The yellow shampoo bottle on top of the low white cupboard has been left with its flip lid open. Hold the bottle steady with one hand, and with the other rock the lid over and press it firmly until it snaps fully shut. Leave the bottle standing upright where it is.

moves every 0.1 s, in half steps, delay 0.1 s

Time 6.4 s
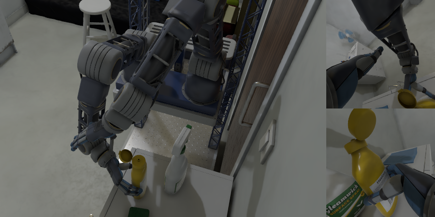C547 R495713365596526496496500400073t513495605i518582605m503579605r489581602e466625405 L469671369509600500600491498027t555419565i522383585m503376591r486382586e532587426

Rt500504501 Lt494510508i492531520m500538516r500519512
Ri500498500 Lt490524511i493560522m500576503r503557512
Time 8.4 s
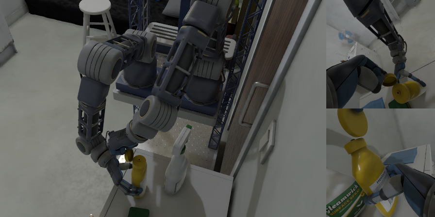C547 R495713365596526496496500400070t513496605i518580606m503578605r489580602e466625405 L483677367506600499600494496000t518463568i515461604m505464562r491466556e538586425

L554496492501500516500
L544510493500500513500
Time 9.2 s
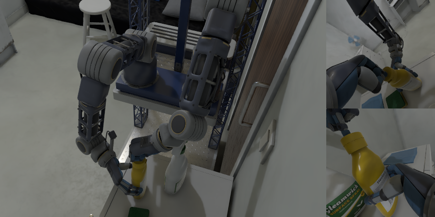C547 R495713365596526496496500400070t512497605i517580606m503578605r490580602e466625405 L495680365492600500600508496000t518463567i515464603m505464562r491466556e546587422

L495528504i499497501
hold
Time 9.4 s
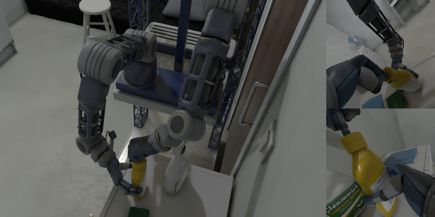C547 R495713365596526496496500400070t512497605i518580606m503578605r490580602e466626405 L494681365492600500600508496000t518464568i516466602m505464562r491466556e546587421

hold
Li498489505
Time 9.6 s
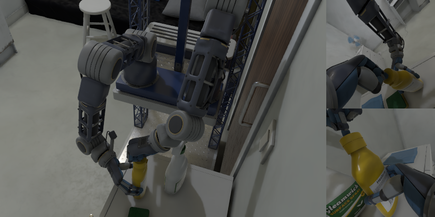C547 R495713365597526497496500400070t513497605i518580606m503578605r490580602e466626405 L494681365493600500600507496000t518464568i516471600m505464562r491466556e546587421

Li497487506
Rt499510501i500497501m500496500r500498500 L504516505i497485506
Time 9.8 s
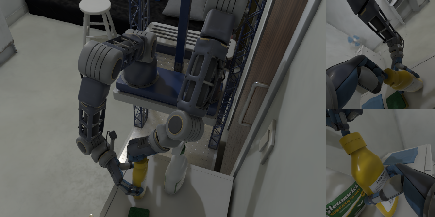C547 R495713365597526497496500400070t513497605i518580606m503578605r490580602e466626405 L494681365493600500600507496000t518464568i517471599m505464562r491466556e546587421

Rt500503500i500499500m500499500r500499500 L504492505i497484506
Rt500499500i500501500m500501500r500501500 L503464503i497485505
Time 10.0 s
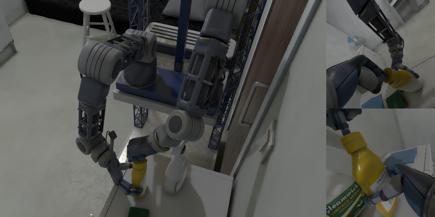C547 R495713365596526496496500400070t513496604i518580606m503578605r490580602e466626405 L494680365493600500600507496000t518464568i515466602m505464562r491466556e546587421

Rt500497500i500503500m500504500r500504500 L501438502
R497496503t500496500i500504500m500507500r500506500 L501424504i500498501
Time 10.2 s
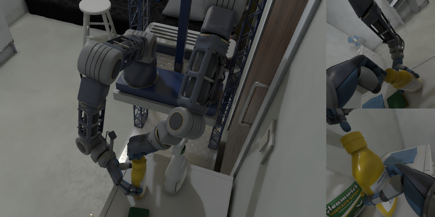C547 R495713365596526496496500400073t513495604i518581606m504579605r490581602e466626405 L494676365493600500600507496000t518463568i514458605m505464562r491466556e546587423

R480498504t500486494i500518492m500520494r500516495 L501424504i500502499
R457496504t500477486i500528482m500528486r500527485 L499426504i501504499
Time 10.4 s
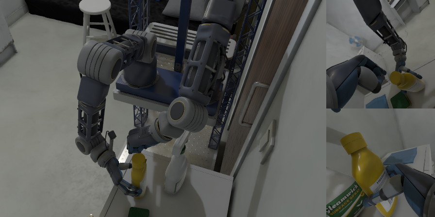C547 R495713365596526497496500400078t512492604i518584605m503582606r490584602e466625405 L494670365493600500600507496000t518463567i514456606m505464562r491466556e546585427

R429494506t499478485i499523486m500523487 L501428504
R407488511t499487489i500514489m500514490 L502428506
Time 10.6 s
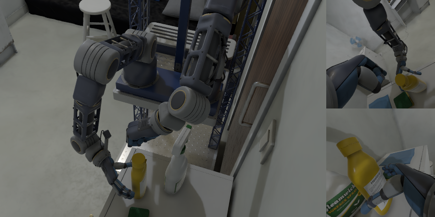C547 R489712366597526497497500400081t513477596i518603596m503602598r490602595e464626406 L494661365493600500600507496000t518463567i514459605m505464562r491466556e546583431

R401480512t500495495i500504497 L502434506
R408472513i500501499e461496518 L502444506
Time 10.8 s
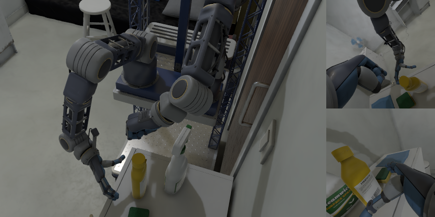C547 R481712366596526497496500400081t512470590i517609591m503609593r490609589e458626407 L494655366493600500600507496000t518463567i515460605m505464562r491466556e546582434

R428470511 L501454504
R453472510 L501464504
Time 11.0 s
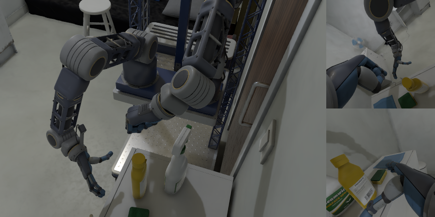C547 R469708368596526497496500400081t512469589i518610590m503611591r490611588e454625409 L495648366493600500600507496000t518463567i515460605m505464562r491466556e547581436

R477482507 L501480504
hold
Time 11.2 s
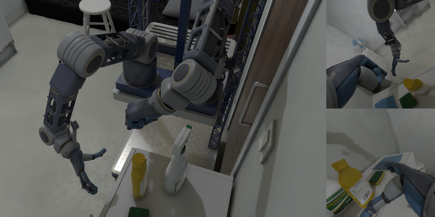C547 R465705368596526497496500400081t512469589i518610590m503611591r490611588e452624411 L494644366493600500600507496000t518463567i515460605m505464562r491466556e547581437

hold
hold
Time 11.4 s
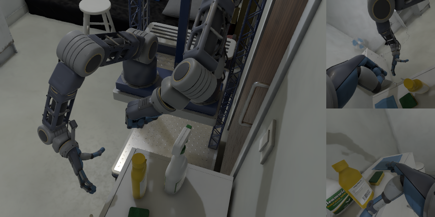C547 R464705368596526496496500400081t512469589i518610590m503611591r490611588e452624411 L495644366493600500600507496000t518463567i515460605m505464562r491466556e547581438

L501498502
hold
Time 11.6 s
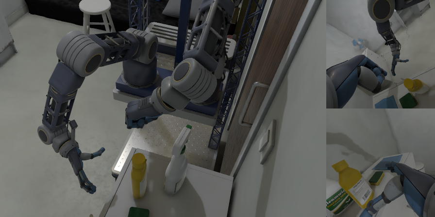C547 R464705368596526496496500400081t512469589i518610590m503611591r490611588e452624412 L494644366493600500600507496000t518463567i515460605m505464562r491466556e547581437

hold
hold
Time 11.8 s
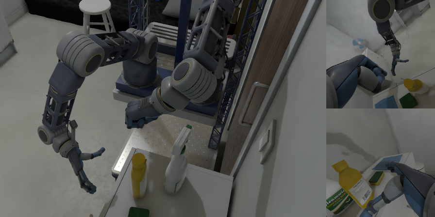C547 R464705368597526496496500400081t512469589i518610590m503611591r490611588e452624411 L494644366493600500600507496000t518463567i515460605m505464562r491466556e547581437

hold
hold
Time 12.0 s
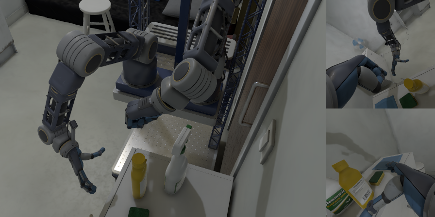C547 R464705368597526497496500400081t512469589i518610590m503611591r490611588e452624411 L494644366493600500600507496000t518463567i515460605m505464562r491466556e547581437

done
